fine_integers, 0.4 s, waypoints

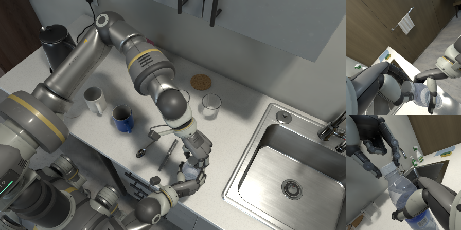R 543 357 165, -34 88 -34, 93 37 3, 49, tips 12 9 106, 17 79 107, 4 63 106, -10 68 103, -23 71 91. L 555 340 254, 0 0 -100, -99 17 0, 22, tips 14 -16 105, 21 -51 105, 6 -50 105, -9 -36 47, -18 -35 43. Camera 660 61 951, -29 46 -84, 84 53 0
54280,35660,16462,-11101,-16702,-8112,4919,1180,924,10614,1718,7914,10706,370,6293,10557,-1001,6825,10252,-2347,7133,9146,55498,34041,25386,-20214,24028,-48,2204,1370,-1590,10472,2108,-5059,10515,602,-5049,10525,-889,-3592,4683,-1846,-3511,4297

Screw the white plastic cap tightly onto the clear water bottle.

54269,35654,16557,-11103,-16732,-8106,3410,1336,2885,10514,1717,7096,10835,410,5290,10254,-1101,6625,10252,-2348,7075,9156,55444,33753,25368,-14195,27984,20,673,1769,-4949,9304,1711,-3374,9840,416,-3598,9786,-905,-3611,4646,-1815,-3512,4311
